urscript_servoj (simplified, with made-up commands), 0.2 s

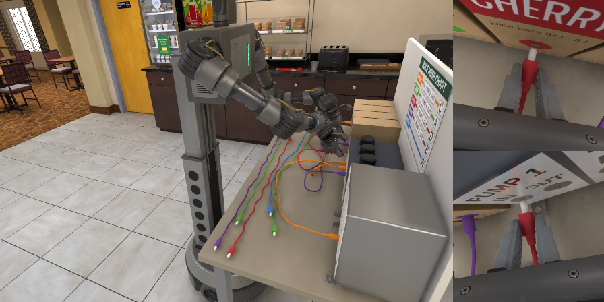R joints 53 -7 -91 59 -25 -36 131, 560 171 59, 46 42 -78, 0 -88 -48, 17. L joints 12 22 2 91 -50 -69 49, 557 384 62, 45 10 -89, 0 -99 -11, 17. Torso joints 920. Base. Camera 561 -1073 715, -39 79 -47, 91 41 -7
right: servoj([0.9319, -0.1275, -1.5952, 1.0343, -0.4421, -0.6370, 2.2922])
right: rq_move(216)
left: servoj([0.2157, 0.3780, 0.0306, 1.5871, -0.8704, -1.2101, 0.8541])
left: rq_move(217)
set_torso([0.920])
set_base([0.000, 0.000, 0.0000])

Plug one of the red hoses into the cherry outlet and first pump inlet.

right: servoj([0.9456, -0.1573, -1.5825, 0.9347, -0.4375, -0.5724, 2.2578])
right: rq_move(255)
left: servoj([0.2751, 0.3870, -0.0216, 1.5070, -0.8112, -1.1868, 0.8225])
left: rq_move(254)
set_base([0.000, 0.000, 0.0002])
